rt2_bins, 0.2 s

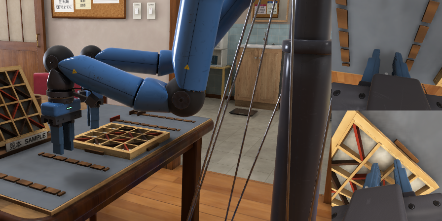R 539 49 785, 0 1 -100, 80 -60 0, 27. L 417 318 802, 0 0 -100, 1 -100 0, 26. Base. Camera -249 1004 1120, 46 -86 -23, -88 -47 1

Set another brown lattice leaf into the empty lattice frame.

0 132 92 128 127 128 142 182 128 128 128 128 128 128 184 128 128 128
